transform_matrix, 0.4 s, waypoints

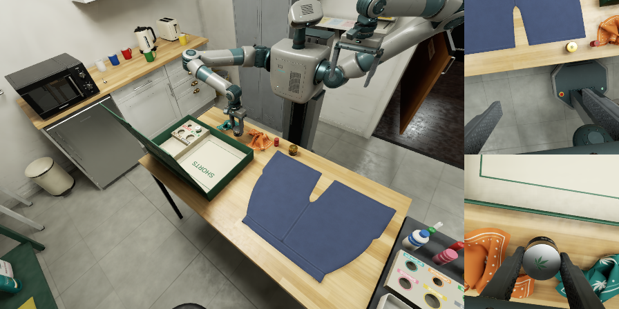R 449 -138 89, 0 0 -100, 0 -100 0, 55. L 270 351 482, 0 0 -100, 0 -100 0, 128. Base. Camera 1166 577 978, -45 -50 -74, -66 75 -11
right matrix: 1.000 -0.003 0.001 0.449 -0.003 -1.000 -0.004 -0.138 0.001 0.004 -1.000 0.089; gripper: 0.055
left matrix: 1.000 0.001 -0.001 0.270 0.001 -1.000 -0.002 0.351 -0.001 0.002 -1.000 0.482; gripper: 0.128
base: 0.000 0.000 0.000

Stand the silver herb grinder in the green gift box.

right matrix: 1.000 -0.004 -0.002 0.480 -0.004 -1.000 -0.006 -0.178 -0.002 0.006 -1.000 0.132; gripper: 0.051
